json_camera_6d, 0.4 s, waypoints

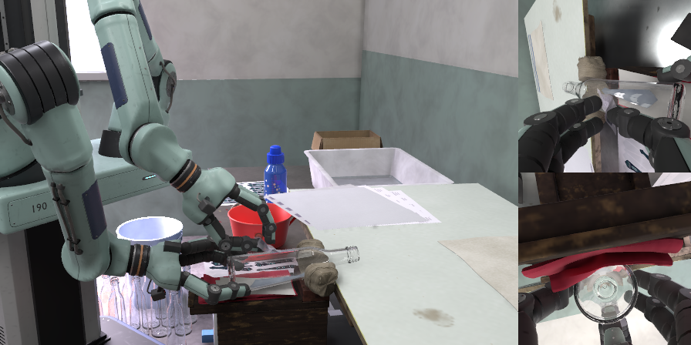R -44 199 1079, 95 18 26, -14 -50 85, 65, tips 0 -45 177, 15 43 178, -15 43 178. L 3 127 1066, 72 63 29, -67 73 9, 5, tips 0 14 176, 15 -12 178, -15 -13 178. Camera 644, 0 -96 -27
{"right": {"position": [-0.044, 0.199, 1.079], "rotation": [-0.280, 0.847, 0.451, -0.137, -0.501, 0.855], "gripper": 0.065, "thumb": [0.000, -0.045, 0.177], "index": [0.015, 0.043, 0.178], "middle": [-0.015, 0.043, 0.178]}, "left": {"position": [0.003, 0.127, 1.066], "rotation": [0.153, 0.262, -0.953, -0.674, 0.733, 0.093], "gripper": 0.005, "thumb": [0.000, 0.014, 0.176], "index": [0.015, -0.012, 0.178], "middle": [-0.015, -0.013, 0.178]}}

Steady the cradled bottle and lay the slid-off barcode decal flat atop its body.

{"right": {"position": [-0.043, 0.199, 1.079], "rotation": [-0.280, 0.848, 0.451, -0.138, -0.500, 0.855], "gripper": 0.051, "thumb": [0.000, -0.040, 0.176], "index": [0.015, 0.040, 0.178], "middle": [-0.015, 0.040, 0.177]}, "left": {"position": [0.008, 0.124, 1.066], "rotation": [0.153, 0.260, -0.953, -0.740, 0.670, 0.064], "gripper": 0.024, "thumb": [0.000, 0.024, 0.176], "index": [0.015, -0.022, 0.178], "middle": [-0.015, -0.023, 0.178]}}
